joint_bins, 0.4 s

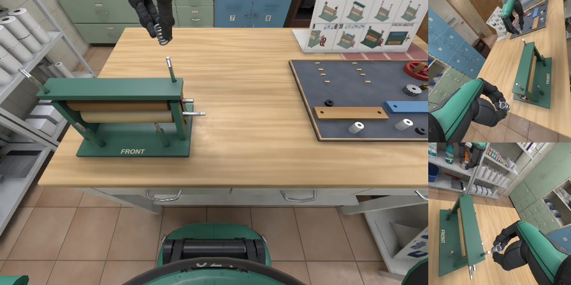R joints 122 23 -77 104 88 -76 39, 460 84 255, 0 -1 -100, 70 71 -1, 9, tips 14 33 124, 24 58 126, 6 56 124, -10 42 56, -22 42 51. L joints 94 94 -49 101 118 -89 -31, 428 414 257, 0 0 -100, -70 72 0, 6, tips 15 -34 124, 23 -59 126, 6 -51 123, -10 -43 56, -22 -42 51. Torso joints 157. Base. Head 0 46. Camera 179 0 379, 50 0 -86, 0 -100 0

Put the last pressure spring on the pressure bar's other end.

126 132 124 131 130 136 129 0 128 127 128 128 127 128 128 128 128 128 129 128 128 128 128 128 128 128 128 128 128 128 0 128 128 128 128 128 128 128 128 128 128 128 128 128 128 128 128 128 128 128 128 128
